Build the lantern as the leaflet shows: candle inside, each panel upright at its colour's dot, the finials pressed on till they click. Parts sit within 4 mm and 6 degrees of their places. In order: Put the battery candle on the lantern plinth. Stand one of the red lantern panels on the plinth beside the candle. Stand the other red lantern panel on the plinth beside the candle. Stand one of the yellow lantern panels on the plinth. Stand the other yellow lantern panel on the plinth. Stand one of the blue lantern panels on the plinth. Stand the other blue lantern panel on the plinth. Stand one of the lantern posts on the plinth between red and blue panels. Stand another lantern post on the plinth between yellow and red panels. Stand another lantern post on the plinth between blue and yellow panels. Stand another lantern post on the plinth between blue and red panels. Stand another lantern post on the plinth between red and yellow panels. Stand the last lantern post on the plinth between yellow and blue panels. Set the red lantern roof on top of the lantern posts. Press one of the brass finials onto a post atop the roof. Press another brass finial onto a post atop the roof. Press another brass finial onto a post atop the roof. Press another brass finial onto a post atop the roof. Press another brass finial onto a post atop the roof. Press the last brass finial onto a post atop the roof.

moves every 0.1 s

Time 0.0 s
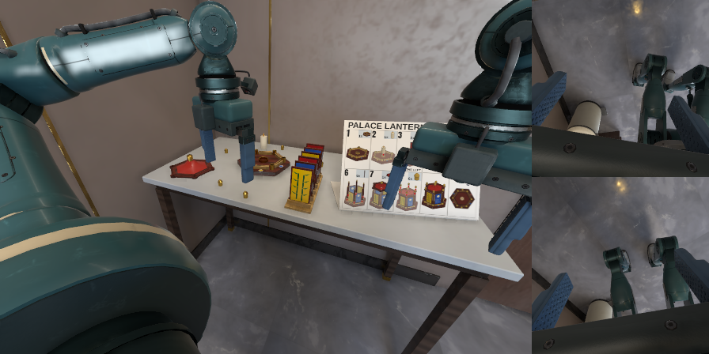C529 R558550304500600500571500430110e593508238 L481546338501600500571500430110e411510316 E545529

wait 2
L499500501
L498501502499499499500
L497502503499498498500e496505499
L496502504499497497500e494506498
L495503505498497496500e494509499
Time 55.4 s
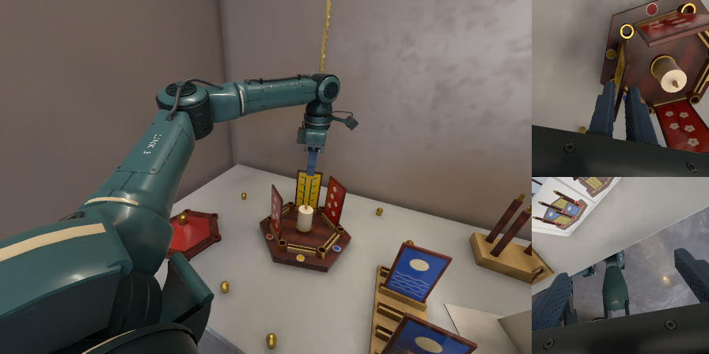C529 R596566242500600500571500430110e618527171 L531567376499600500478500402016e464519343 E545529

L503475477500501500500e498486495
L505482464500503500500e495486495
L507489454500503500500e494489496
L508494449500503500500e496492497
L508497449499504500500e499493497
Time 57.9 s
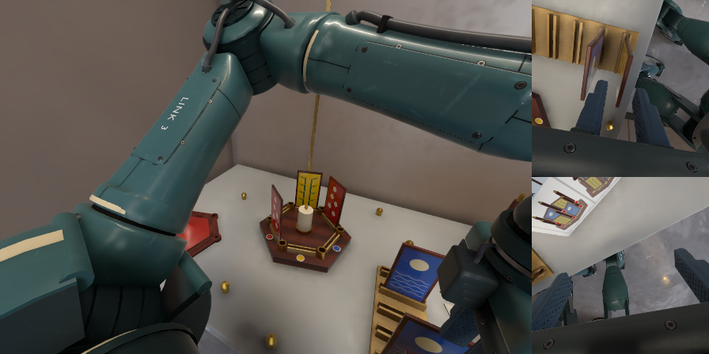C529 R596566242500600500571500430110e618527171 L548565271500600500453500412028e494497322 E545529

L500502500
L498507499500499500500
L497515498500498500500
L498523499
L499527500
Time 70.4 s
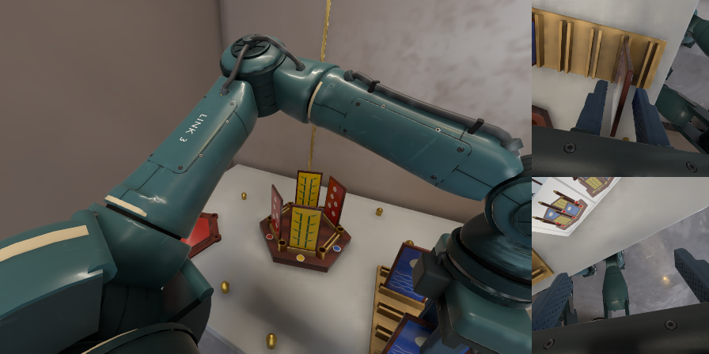C529 R596566242500600500571500430110e618527171 L552578280500600500452500412028e497505328 E545529

L500500500500499500472
hold
L500500500500500500500
hold
hold
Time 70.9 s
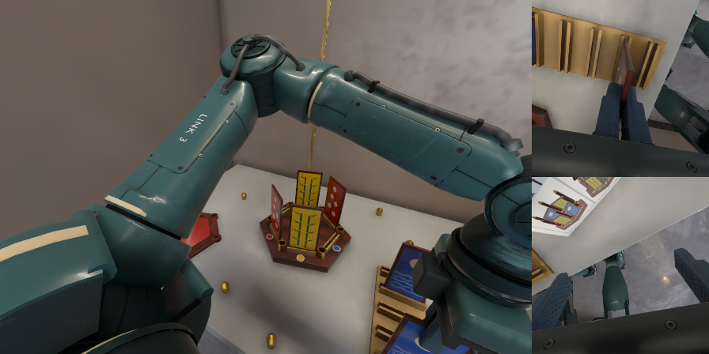C529 R596566242500600500571500430110e618527171 L552578280500600500453500412005e497505328 E545529

hold
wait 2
L500497500
L500492500e497494497
L500487500
L500482500
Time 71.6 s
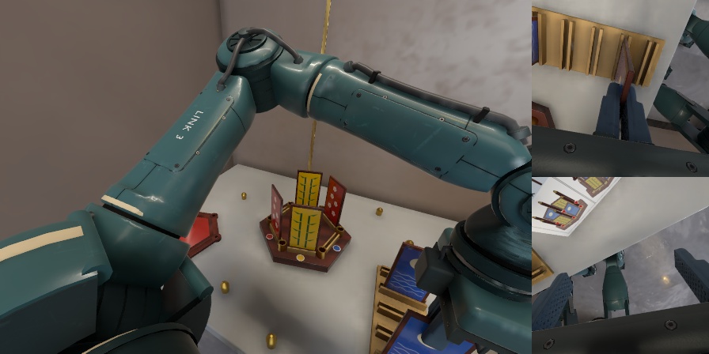C529 R596566242500600500571500430110e618527171 L552575280500600500453500412004e496503327 E545529

L500475500
L500467500
L500458501e491485493
L499452503500499500500e489483492
L495452511500496500500e483485496
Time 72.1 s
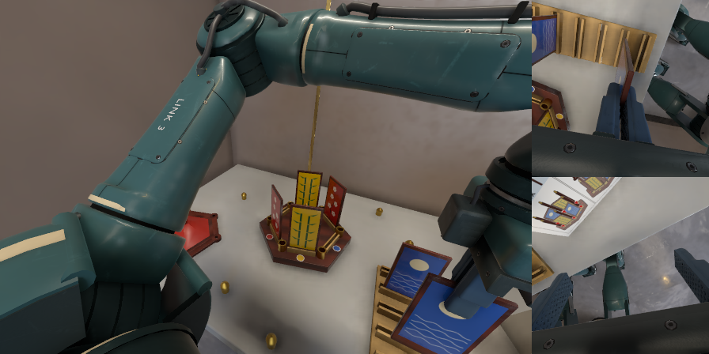C529 R596566242500600500571500430110e618527171 L552555281500600500453500412004e491497324 E545529

L490457522500491500500
L485467533500487500500
L482477541500484500500
L480486545500481501500e467502511
L479490547501480501500e467503509
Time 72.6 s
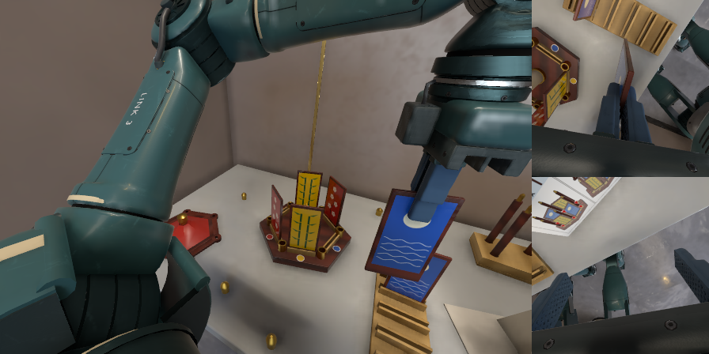C529 R596567242500600500571500430110e618527171 L544539299500600499477499403004e475495328 E545529

L478491547501479500500e468506509
L479492548500478500500e470508509
L479493548500478500500e473507507
L479492547501478500500
L479492547501478500500
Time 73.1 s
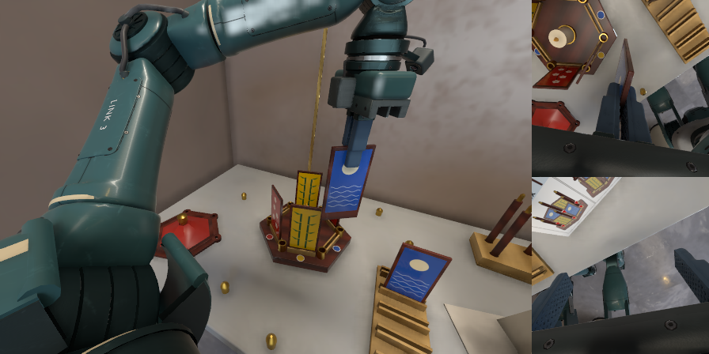C529 R596567242500600500571500430110e618527171 L532535325500600499517499402004e460499333 E545529

L479492547500478500500
L479492547500478500500e485505502
L479492547501478501500e488503500
L479493547501480501500e491504501
L479495547501481500500e494505502
